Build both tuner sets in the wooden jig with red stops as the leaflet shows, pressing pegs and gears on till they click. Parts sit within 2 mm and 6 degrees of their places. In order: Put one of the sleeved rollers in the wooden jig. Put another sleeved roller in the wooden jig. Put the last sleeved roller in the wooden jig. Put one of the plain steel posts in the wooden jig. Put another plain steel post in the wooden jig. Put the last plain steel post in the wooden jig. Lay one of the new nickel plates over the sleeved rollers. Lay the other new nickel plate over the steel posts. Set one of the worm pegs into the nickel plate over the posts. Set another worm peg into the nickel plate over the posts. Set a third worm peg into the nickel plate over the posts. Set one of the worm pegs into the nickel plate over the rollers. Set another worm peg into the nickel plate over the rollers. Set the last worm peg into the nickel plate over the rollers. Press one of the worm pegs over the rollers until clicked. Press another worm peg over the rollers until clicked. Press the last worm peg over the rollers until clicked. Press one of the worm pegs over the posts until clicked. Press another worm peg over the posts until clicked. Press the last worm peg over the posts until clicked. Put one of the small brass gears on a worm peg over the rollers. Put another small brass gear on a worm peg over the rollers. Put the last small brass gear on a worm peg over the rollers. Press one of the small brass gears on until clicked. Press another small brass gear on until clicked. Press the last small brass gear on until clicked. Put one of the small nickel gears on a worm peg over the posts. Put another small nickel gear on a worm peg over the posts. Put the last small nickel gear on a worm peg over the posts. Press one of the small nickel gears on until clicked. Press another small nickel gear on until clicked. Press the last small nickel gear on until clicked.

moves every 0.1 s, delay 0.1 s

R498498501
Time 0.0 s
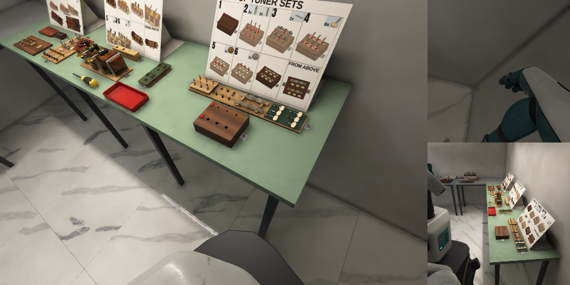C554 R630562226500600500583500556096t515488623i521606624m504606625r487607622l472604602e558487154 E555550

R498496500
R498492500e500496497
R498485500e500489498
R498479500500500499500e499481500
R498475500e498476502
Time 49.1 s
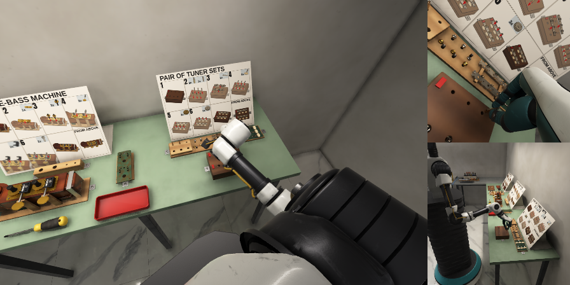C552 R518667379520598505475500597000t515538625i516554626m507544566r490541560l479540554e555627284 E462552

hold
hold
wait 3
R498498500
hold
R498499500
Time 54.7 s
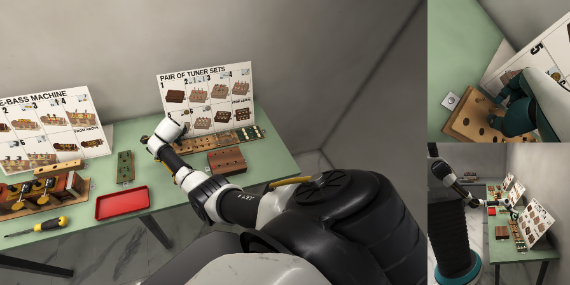C552 R462677393520598505475500597008t515530625i515564625m506543574r490540566l479539559e499618299 E462552

hold
Rt500505500i500497501
hold
Rt500505500i500495500
Rt500505500i501493500
R500498499t500505500i501493500
Rt500505500i501494500
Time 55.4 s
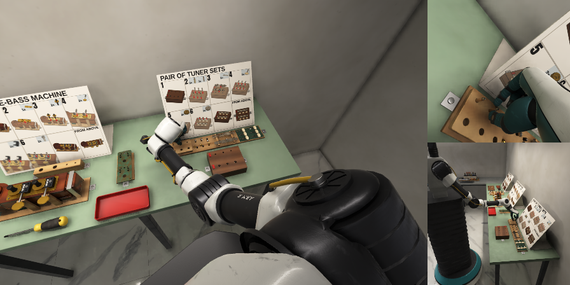C552 R462677393520598505475500597000t515537625i516558626m506543574r490540566l479539559e499618299 E462552

R500496499t500501499i500495499
R500488499t501506498i501494498m500500499r500500499
R501479498t501507497i501493497m500500497r500500497l501501498
R506472496t501508498
R514471493m500500497r500500497l501500497
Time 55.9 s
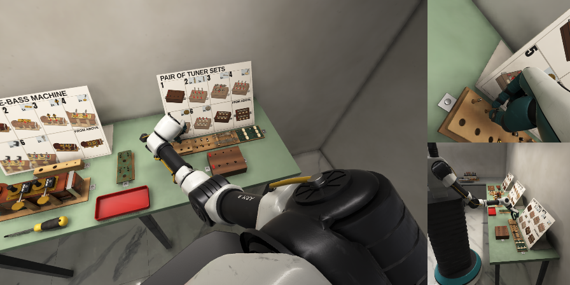C552 R462672393520598505475500597000t515538624i516555626m506543572r490540564l479539558e499619298 E462552

R528478490i501493498m500500497r500500497l500500498
R540488486m500500497l500500498
R549495484
R552497483m500500497r500501498l500501498
R553498482
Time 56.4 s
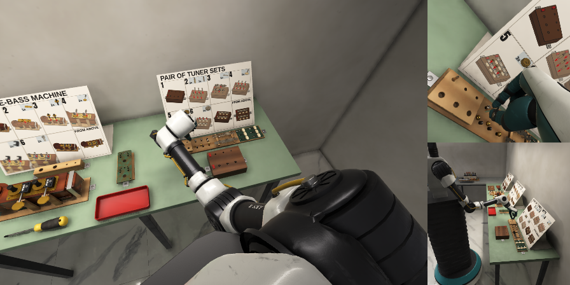C552 R479665388520598505475500597000t515539625i516555626m506543568r490540561l479540555e515627290 E462552

R552498481
R551498482
R547499484
R539500486
R530501489
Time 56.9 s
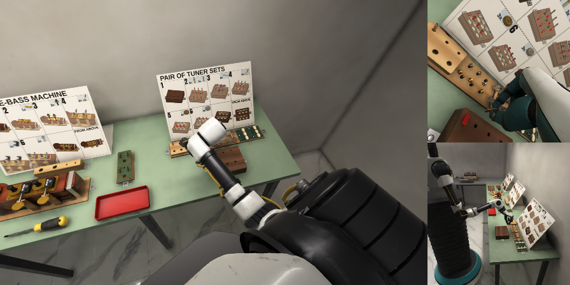C552 R503665379520598506475500597000t515539625i516555626m506544566r490541559l479540553e540631284 E462552

R518505493
R508509497
R501508499
hold
hold
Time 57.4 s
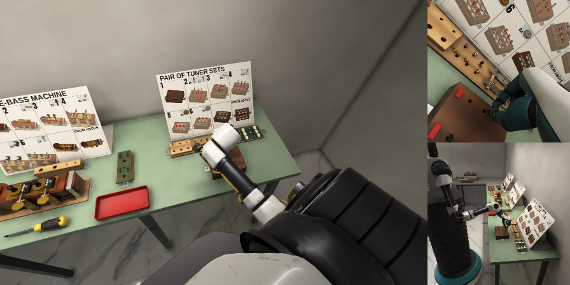C552 R510669377520598505475500597000t515539625i516555626m506544566r490541559l479540553e545630282 E462552

hold
R500498499
R499498499
R498498498
R498500499
R500502500
R500503500
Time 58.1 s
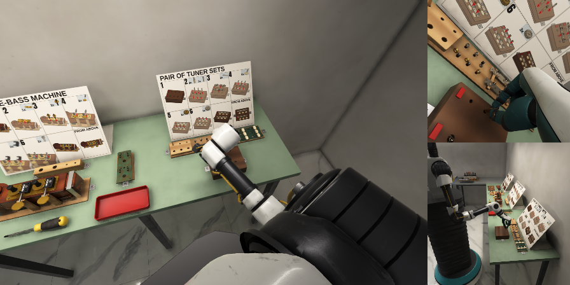C552 R510669377520598505475500597000t515539625i516555626m506544566r490541559l479540553e545630282 E462552

R500503500
R499503499
hold
hold
hold
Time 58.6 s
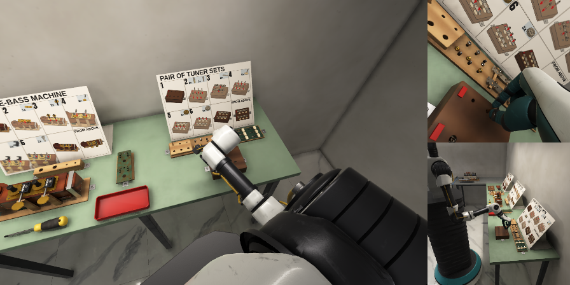C552 R510671377520598505475500597000t515539625i516555626m506544566r490541559l479540553e545631281 E462552

R499504499
R499508499
R499507499
hold
hold
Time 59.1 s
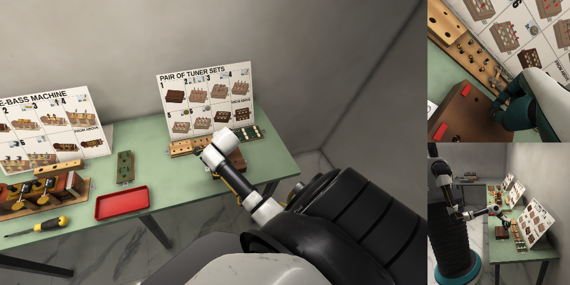C552 R510673377520598505475500597000t515538625i516554626m506544566r490541559l479540553e544631281 E462552

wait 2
Rt501504499i501497499
Rt500501500i500501500
Rt500498500i500502500
Rt500496500i499504500
Rt500491499i498509499m500500502r500500502l500500501
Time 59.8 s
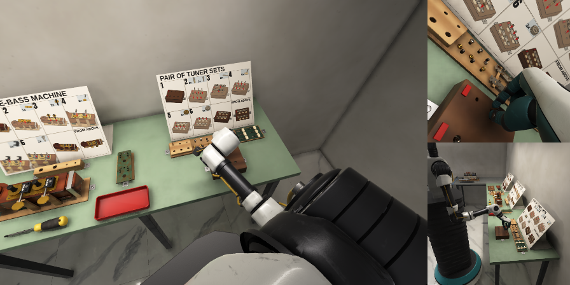C552 R510673377520598505475500597000t514536625i516556626m506544566r490541559l479540553e544631281 E462552

Ri499510499m500500505r500499503l500498503
Ri499507500m500500505r500498503l501498503
Rt501499500i500501501m500500505r500499503l501499503
R498494500t501501500m500500502
R496485501i500498500m500500502r500500502l500500502
